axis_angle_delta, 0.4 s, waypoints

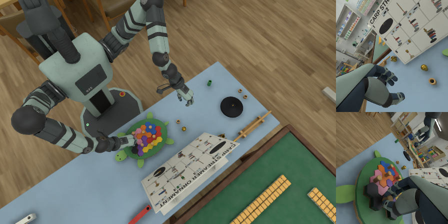R 433 -74 775, 5 3 -100, 41 91 5, 5, tips 13 30 104, 20 47 105, 5 49 105, -9 37 47. L 505 247 874, 1 0 -100, -98 -18 -1, 26, tips 13 -20 105, 20 -59 105, 6 -59 105, -8 -33 55. Base. Camera 732 -116 1797, -25 27 -93, 73 68 0

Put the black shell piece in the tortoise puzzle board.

right position: 0.1 0.0 -0.3; rotation: -0.77 -0.64 0.00 1.0; gripper: 0.0; thumb: 0.0 0.6 -0.2; index: -0.1 -0.2 -0.1; middle: 0.0 -0.5 -0.2; ring: 0.0 0.0 0.0
left position: 0.0 0.0 0.0; gripper: 2.6; thumb: 0.0 0.0 0.0; index: 0.0 0.0 0.0; middle: 0.0 0.0 0.0; ring: 0.0 0.0 0.0
base: 0.0 0.0 0.0
